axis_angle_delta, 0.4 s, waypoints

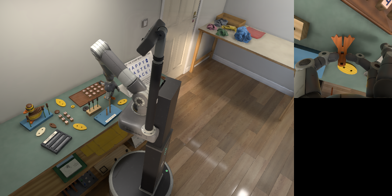R 456 -227 873, 1 -3 -100, 13 -99 3, 16, tips 0 -23 158, 30 108 169, 0 17 160, -30 107 170. Base. Camera -349 1008 2202, 26 -70 -67, -90 -42 8

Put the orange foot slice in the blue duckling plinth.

position: 0.5 2.4 8.6; rotation: 0.01 0.02 -1.00 12.1; gripper: 0.1; thumb: 0.0 1.1 -0.5; index: 0.0 -0.3 0.2; middle: 0.0 -1.6 -0.8; ring: 0.0 -0.3 0.2
base: 0.0 0.0 0.0
